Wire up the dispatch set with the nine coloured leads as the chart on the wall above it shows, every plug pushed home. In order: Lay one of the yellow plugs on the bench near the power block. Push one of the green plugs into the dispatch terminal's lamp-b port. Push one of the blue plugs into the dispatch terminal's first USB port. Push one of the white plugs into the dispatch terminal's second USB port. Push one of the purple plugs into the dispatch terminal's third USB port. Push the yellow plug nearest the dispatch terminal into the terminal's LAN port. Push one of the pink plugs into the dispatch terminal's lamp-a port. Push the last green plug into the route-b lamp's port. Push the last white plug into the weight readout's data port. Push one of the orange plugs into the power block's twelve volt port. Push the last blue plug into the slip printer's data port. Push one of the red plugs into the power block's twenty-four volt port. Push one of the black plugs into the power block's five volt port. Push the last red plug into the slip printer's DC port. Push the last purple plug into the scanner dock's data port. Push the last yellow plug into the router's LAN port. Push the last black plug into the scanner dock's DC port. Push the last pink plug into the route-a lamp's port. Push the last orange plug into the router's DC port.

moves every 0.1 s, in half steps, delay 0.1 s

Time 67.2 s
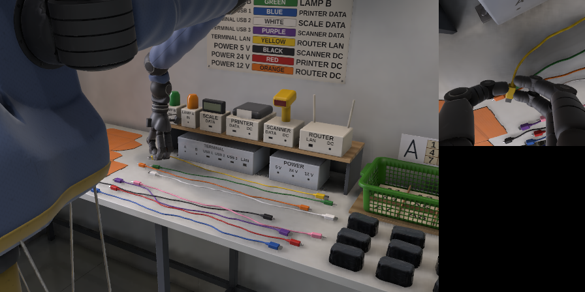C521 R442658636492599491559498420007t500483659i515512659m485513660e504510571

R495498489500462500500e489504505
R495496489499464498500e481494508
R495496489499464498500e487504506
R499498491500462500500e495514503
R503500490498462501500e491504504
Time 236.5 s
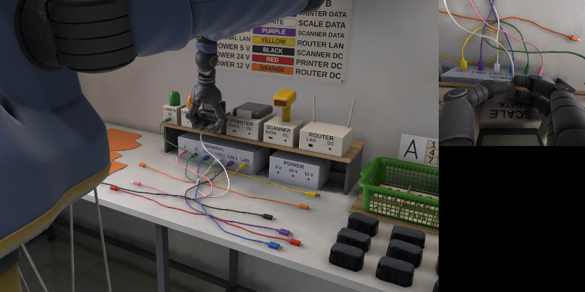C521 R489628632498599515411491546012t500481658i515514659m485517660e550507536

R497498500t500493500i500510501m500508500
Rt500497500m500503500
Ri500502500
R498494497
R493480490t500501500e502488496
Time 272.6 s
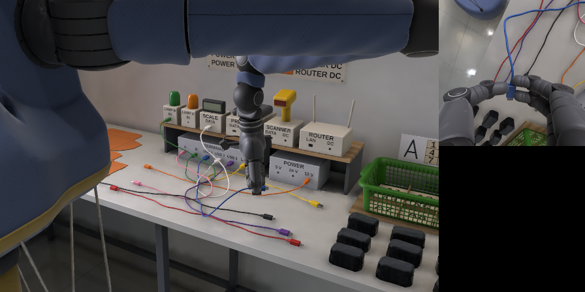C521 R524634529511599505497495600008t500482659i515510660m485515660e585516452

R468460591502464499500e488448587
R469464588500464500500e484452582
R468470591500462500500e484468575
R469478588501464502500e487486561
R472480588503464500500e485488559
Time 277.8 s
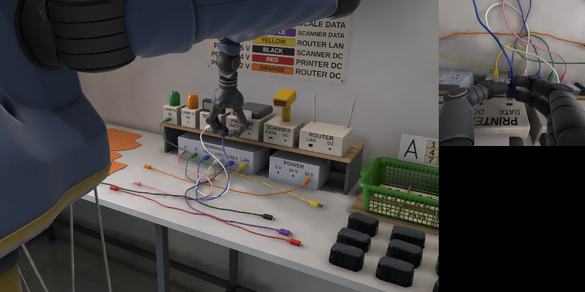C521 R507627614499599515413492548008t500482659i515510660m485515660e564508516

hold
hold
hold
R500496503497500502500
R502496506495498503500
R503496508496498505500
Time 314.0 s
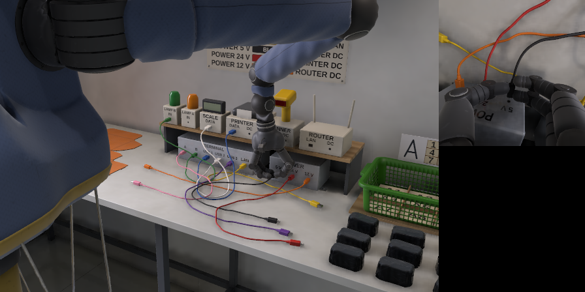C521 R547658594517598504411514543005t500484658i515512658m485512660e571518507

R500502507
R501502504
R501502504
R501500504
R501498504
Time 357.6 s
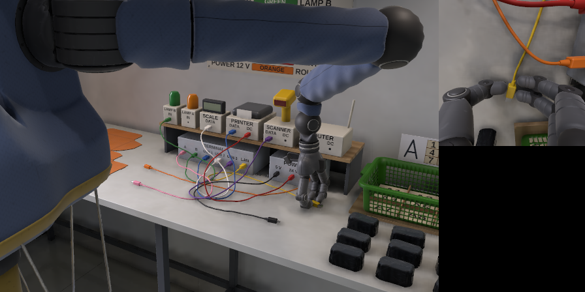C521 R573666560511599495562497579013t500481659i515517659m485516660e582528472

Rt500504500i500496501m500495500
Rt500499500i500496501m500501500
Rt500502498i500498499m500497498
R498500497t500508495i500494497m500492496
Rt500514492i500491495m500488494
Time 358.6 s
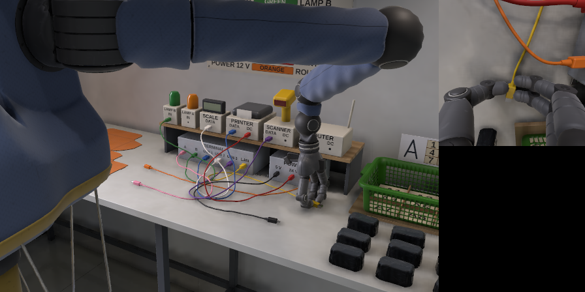C521 R573666560511599494561498579007t500483658i515513658m485513660e582528472

R496474501
R492454503
R488436501500498500500e503470493
R481422491500492500500
R478418483500484500500
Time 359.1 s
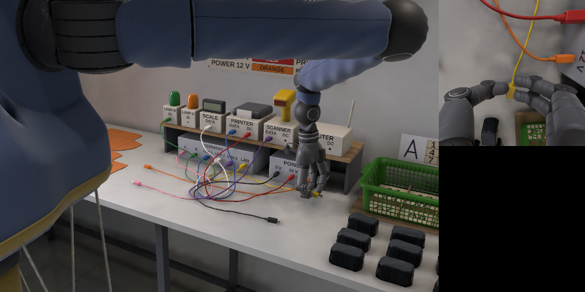C521 R571653560511599495559497580007t500484659i515512659m485514660e583522469

R482440485498474501500
R488466496497468500500
R491478504497464500500
R490480507500464500500
R492478506500464500500e501488492
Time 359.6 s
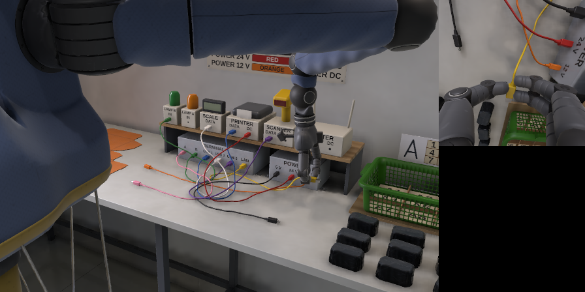C521 R568643559513599498534497594007t500484659i515512659m485514660e584518464

R491476504500464500500e501486492
R491478504500464500500e501492492
R490480502500464500500e500494490
R492478503500464500500
R492478503500464500500
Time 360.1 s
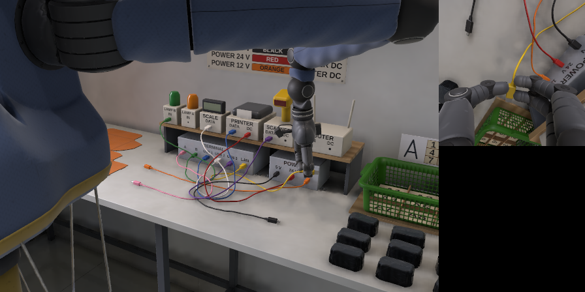C521 R567638560513599503500497600007t500484659i515512659m485514660e584514462

R491476504500464500500
R489478505500464500500
R492478506500464500500
R492478506500464500500
R491478504501464502500e501490487
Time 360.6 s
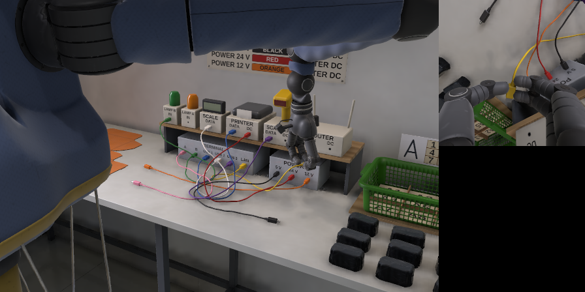C521 R565633562511599507466497594007t500484659i515512659m485514660e584512459

R491478504501464502500
R491478504500464500500
R491480504500466500500
R492478506500466500500
R491478504500464500500
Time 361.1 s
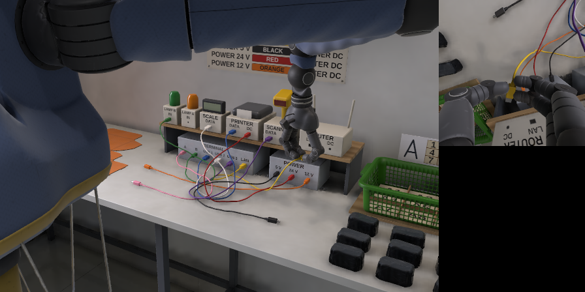C521 R563628563508599511437497578007t500484659i515512659m485514660e584510456

R491478504500464500500
R492478503500464500500e500490490
R492478503500464500500
R493478507501464502500
R498486514500466503500
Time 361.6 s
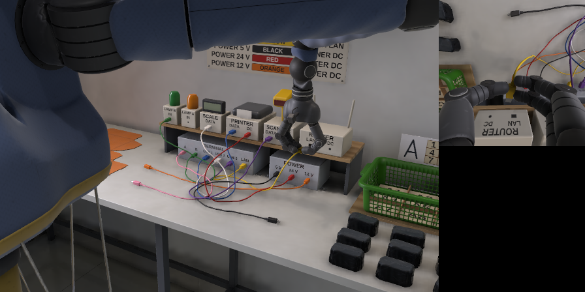C521 R561623565504599513415497552007t500484659i515512659m485514660e584508454

R506494525498468501500
R515510538500480500500
R519520545500490500500
R520518535e497504531
R512510524e498502521
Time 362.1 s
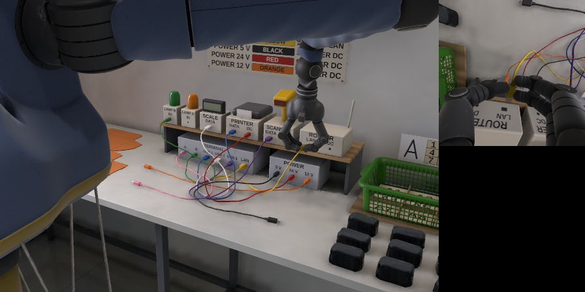C521 R566626574501599513407496537007t500484659i515512659m485514660e583508462

R505504511e500506510
R501502504e501506504
R498498501502500499500e500502503
R497498500
hold
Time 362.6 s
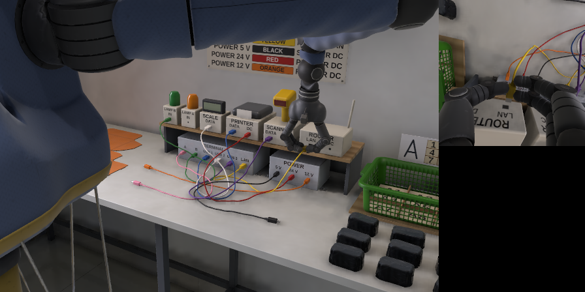C521 R567627576501599513407496537007t500484659i515512659m485514660e583508464

hold
hold
R502496506
R508496511
R509496513
R508496514501502502500
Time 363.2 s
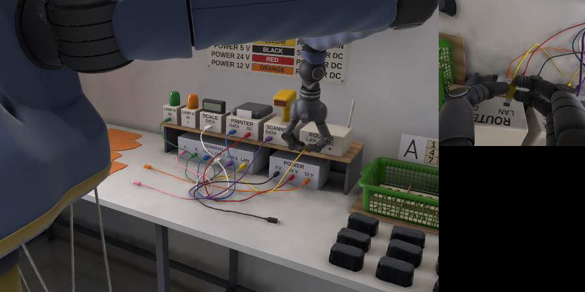C521 R569627578501599513407496537007t500484659i515512659m485514660e583508465

R505498511
R502500506
R501502504
R499502506
R501500504
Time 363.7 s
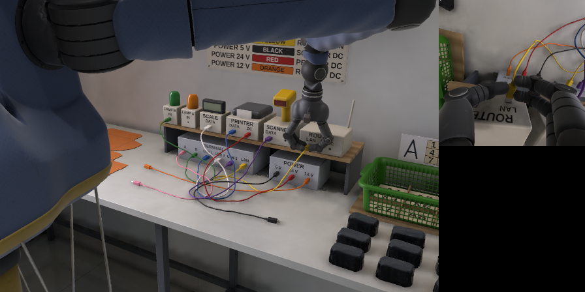C521 R570629581500599514407495538007t500484659i515512659m485514660e583509467

R501496504
R502496506
R502496506
hold
hold
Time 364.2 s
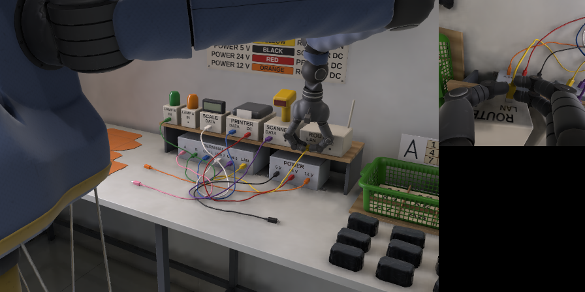C521 R570629581501599514407495538007t500484659i515512659m485514660e583509468

hold
hold
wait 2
R500496503506500508500
R501496504509500513500
R501496504502500503500
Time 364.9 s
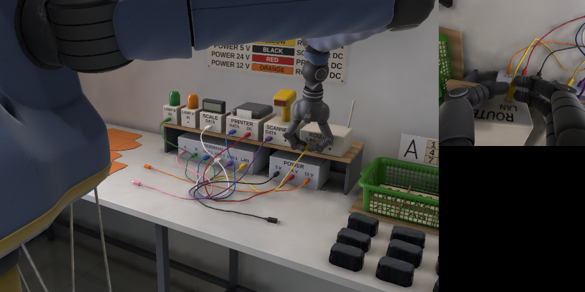C521 R571628581497599516408491538007t500484659i515512659m485514660e583510464

R499496506495498489500
R499496508489498481500
R499496508489500481500t500514492i500491496m500486494e487482555
R500494510
R502494510499500498500
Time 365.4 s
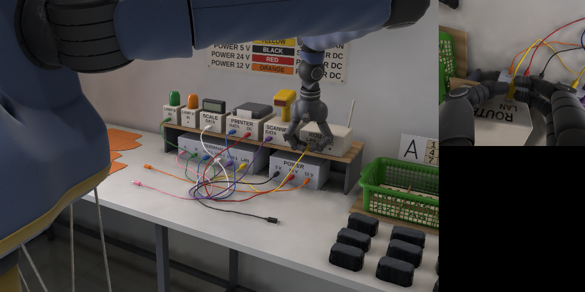C521 R571629582507599510407503537007t500484659i515512658m485514660e582507473

R505496511502500503500
R508496514503500505500
R507496517503500505500
R507496517503500505500
R505498518
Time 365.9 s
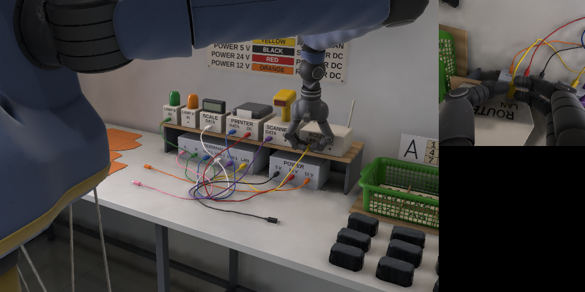C521 R572628583504599513407499537007t500484659i515512658m485514661e582508471

R505498514502502503500
R506498515
R506498515502500503500
hold
hold
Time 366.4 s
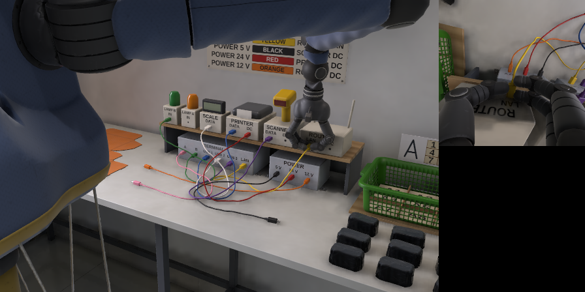C521 R572628583501599514407496538007t500484659i515512658m485514661e582509470

hold
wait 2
R502498510
R502498506
R500498503
R497498500m500486493
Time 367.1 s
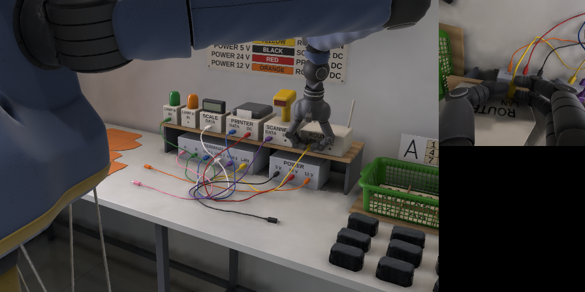C521 R572628583501599514407496538007t500484659i515512658m485514661e582509470

Rt500509494i500495498m500491495
Rt500500497i500504500m500501497
Rt500494499i500509501m500508499
Rt500493500i500510502m500508499
Rt500492502i500509502m500508500
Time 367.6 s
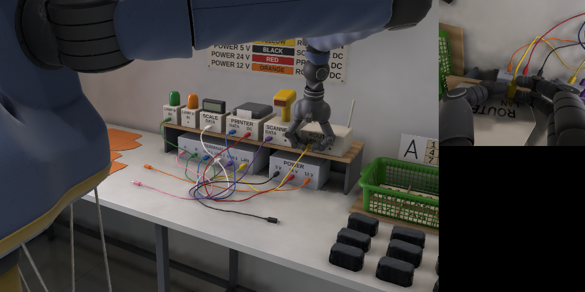C521 R572629584501599514407495538018t500479658i515519659m485519659e582509469

Rt500497501i500504501m500506501
R496494498i500501500
R496492498m500500501
R491480491i500499500m500498500
R486466480
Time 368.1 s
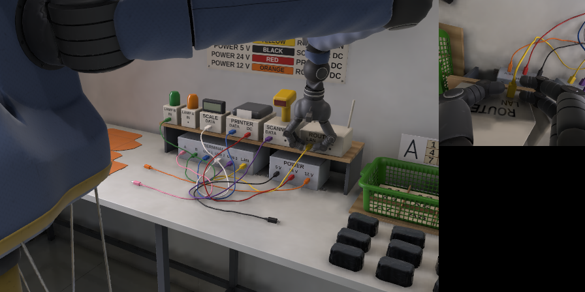C521 R571627583501599514407495537025t500476659i515523660m485524660e583508468

R477460465
R471466455e506492459
R474476460e503490469
R482484474e502496479
R488490486
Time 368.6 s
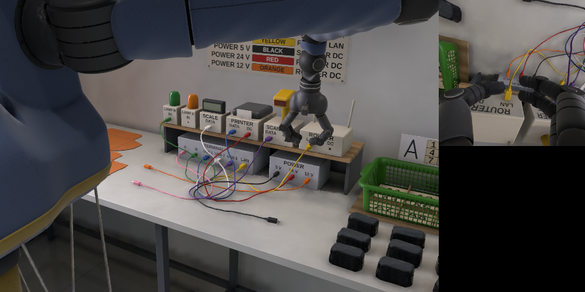C521 R566620574501599514407495537024t500476659i515522660m485523660e584506459

R494492495
R495496496
hold
hold
hold
R486494480
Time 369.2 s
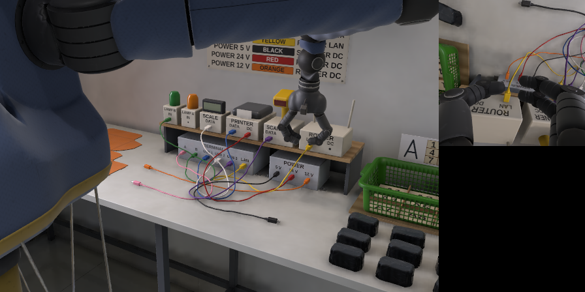C521 R565619573501599514407495537024t500476659i515522660m485523660e584505458

R474492462500504500500i500501500
R467492450500516500500
R464494449499526498500
R467496457499532498500
R470498467498536501500e501500484
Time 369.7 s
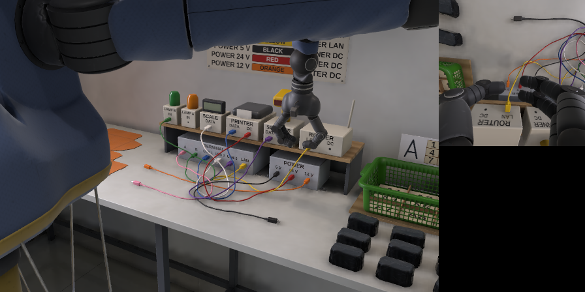C521 R558618561504599514415496553024t500476659i515523660m485523660e584507450

R474498474498536501500
R476498473499536498500
R477498470499538498500
R475498468498538501500
R475498471498536501500
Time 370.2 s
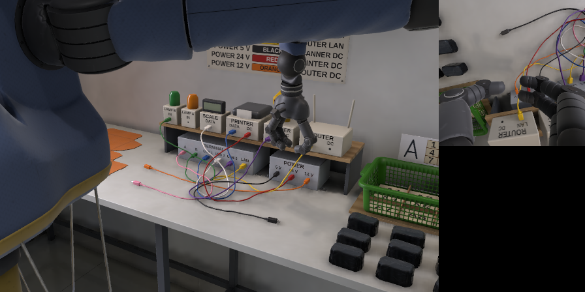C521 R552619554508599511439496579024t500476659i515523660m485523660e585507448

R476498473499536498500
R474500474499536498500e499498506
R473506472498536501500e500496500
R475520471498536501500e502508499
R476536470500536500500
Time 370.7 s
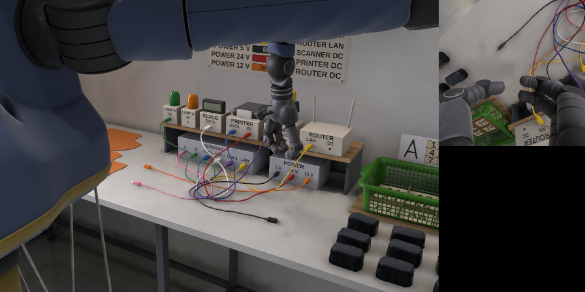C521 R546621546511599507469497595024t500476659i515523660m485523660e585507449

R476550470499536498500
R475558471497536500500
R475564471498536501500
R476564473500536500500e501526512
R476566470500536500500e501526509
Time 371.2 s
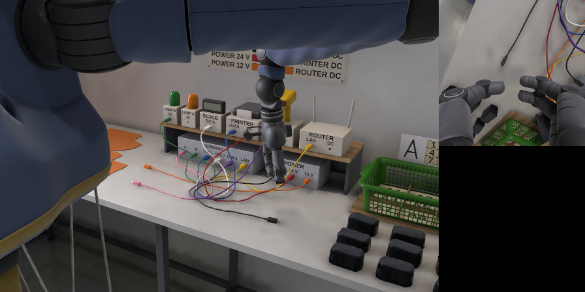C521 R541638538512599502503498600024t500476659i515523660m485523660e585514454

R477568474500532500500e500534514
R482572478500524500500e500536510
R488568486500516500500e500538510
R493550493e501530504
R495532496503502500500e501516494
